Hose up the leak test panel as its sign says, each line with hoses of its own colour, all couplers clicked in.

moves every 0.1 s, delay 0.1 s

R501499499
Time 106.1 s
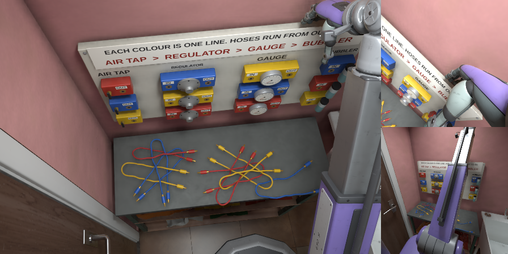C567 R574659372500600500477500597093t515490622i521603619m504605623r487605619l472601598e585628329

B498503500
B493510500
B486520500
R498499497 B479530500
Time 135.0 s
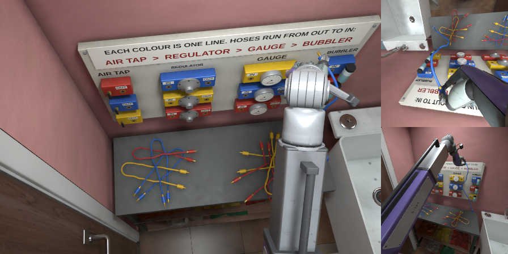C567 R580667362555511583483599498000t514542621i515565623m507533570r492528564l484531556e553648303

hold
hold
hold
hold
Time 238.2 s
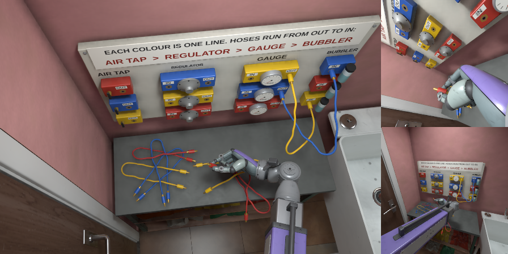C567 R521757325406499466467532589000t518542621i515565623m507533570r492529565l483531556e572748292

R501445504485508503500
R504444506485508503500
R506444507486508502500
R508444509486508501500
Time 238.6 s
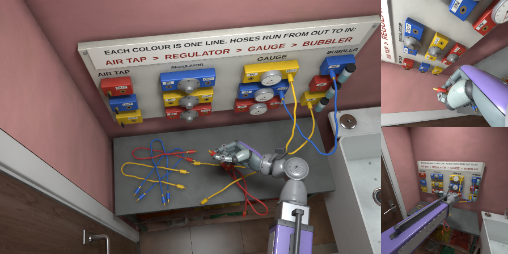C567 R521735327403489478475549583000t518542621i515565623m507533570r492529565l483531556e571729288

R509446510486508500500
R511446512486509500500
R513446513486509499500
R514446514486509498500
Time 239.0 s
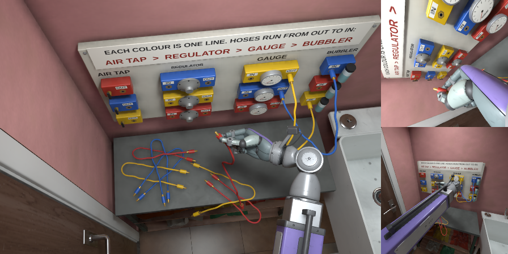C567 R524712332401486492485565574000t518542621i515565623m507533570r492529565l483531556e572708288

R514447514486510498500
R515450515485511497500
R516453515485511496500
R515459515485512496500
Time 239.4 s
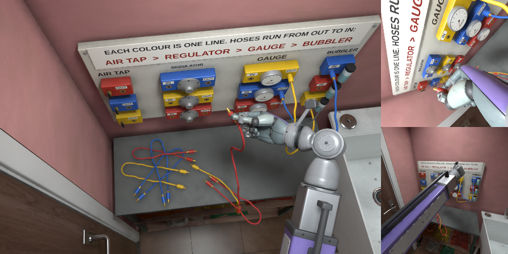C567 R530691338401490509498579561000t518542621i515565623m507533570r492529565l483531556e574685291

R514464513486513496500
R512471512486513496500
R510478510487513496500
R507485507487513497500
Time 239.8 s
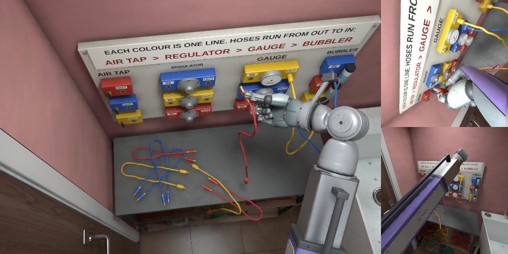C567 R536677345404500527512590542000t518542621i515565623m507533570r492529565l483531556e575665295

R504491505487514497500
R502495502488513498500
R501497499490511499500t503518492i503479495
R501494497493507500500t502510496i501488498
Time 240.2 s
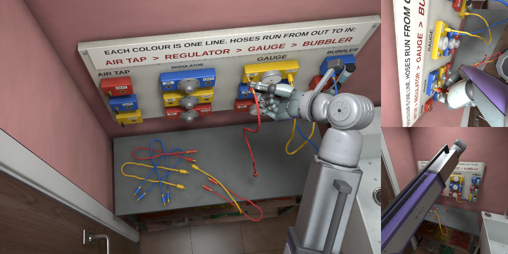C567 R539673348411510544522595522000t518542621i515565623m507533570r492529565l483531556e571656296

R501490496495504500500
R501491497497502500500t501513495
R501495498
hold
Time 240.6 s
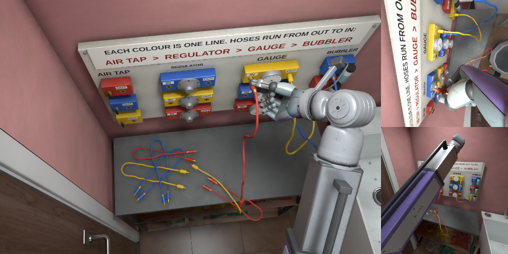C567 R539670347414514549523596513000t519541622i515565623m507533570r492529565l483531556e570651295

hold
hold
hold
hold
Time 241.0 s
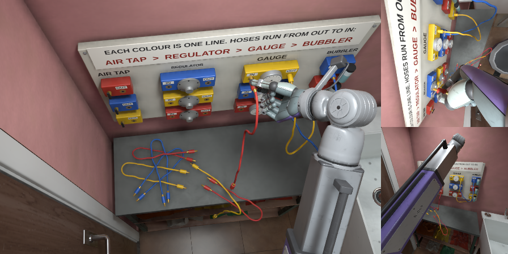C567 R539670347414514549523597512000t518541622i515565623m507533570r492529565l483531556e570651295

hold
hold
hold
hold
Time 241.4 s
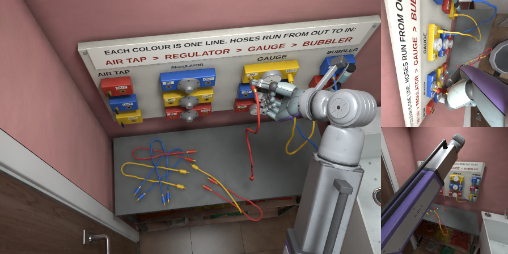C567 R539670347414514549523597512000t518541622i515565623m507533570r492529565l483531556e570651295

hold
hold
Rt503513494
hold
